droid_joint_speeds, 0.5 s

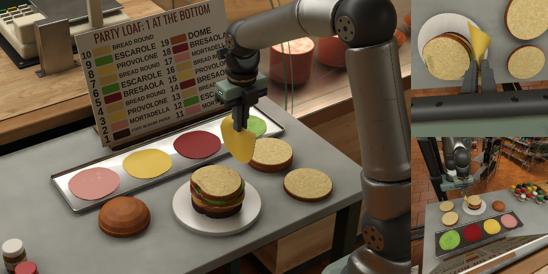R joints 86 14 -1 108 0 57 3, 64 -455 186, 0 -1 -100, -100 0 0, 5. Torso joints 512. Camera 820 605 1070, -43 -69 -58, -84 53 -1

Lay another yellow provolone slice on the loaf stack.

[0.05, -0.12, -0.04, 0.21, 0.01, -0.09, -0.09, 0.94, 0.000]
